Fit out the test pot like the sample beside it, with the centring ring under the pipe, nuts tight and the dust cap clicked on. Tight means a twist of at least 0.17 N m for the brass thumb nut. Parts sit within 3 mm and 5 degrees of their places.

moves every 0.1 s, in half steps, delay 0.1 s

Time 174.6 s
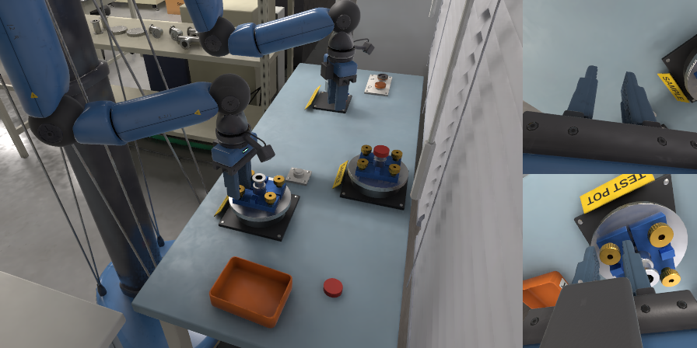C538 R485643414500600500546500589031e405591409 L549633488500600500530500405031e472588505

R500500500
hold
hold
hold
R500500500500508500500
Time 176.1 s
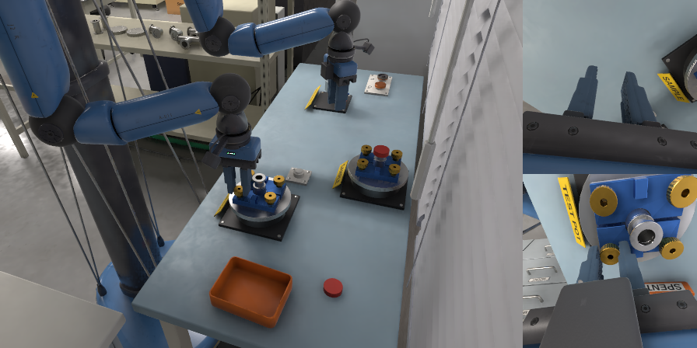C538 R485642415500600500592500462023e405591409 L549633488500600500530500405031e472588505

R498502500500616498500
R498502500500614498500
R498502500500614500500
R498502500500616500500
R498502500500616500500
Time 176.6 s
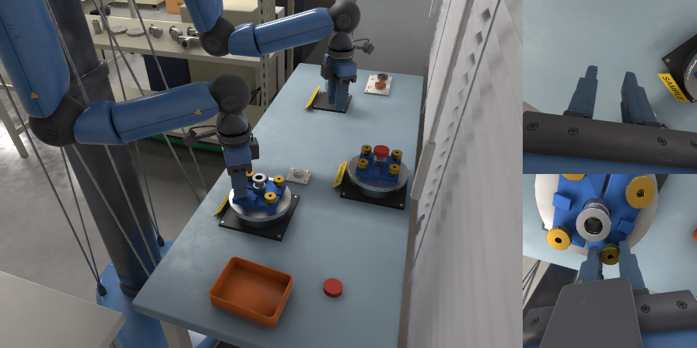C538 R485643414500600500508500400023e405591409 L549633488500600500530500405031e472588505

R498502500500614500500
R498502500500614500500
R498502502502616500500
R498502502500616498500
R498502502500614498500
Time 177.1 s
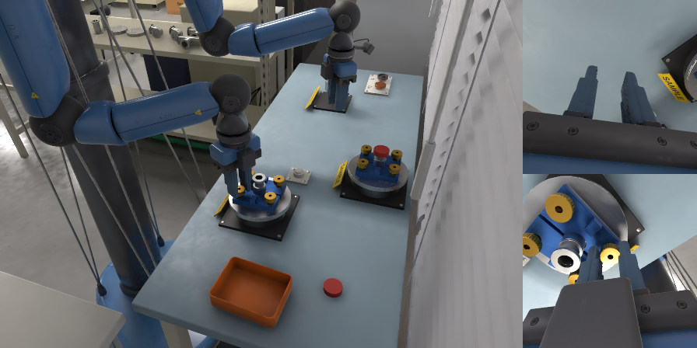C538 R485643414500600500415500447023e406591409 L549633488500600500530500405031e472588505

R498502502502614500500
R500502502502616500500
R500502500500616498500
R500502500500616498500
R498502500500618500500
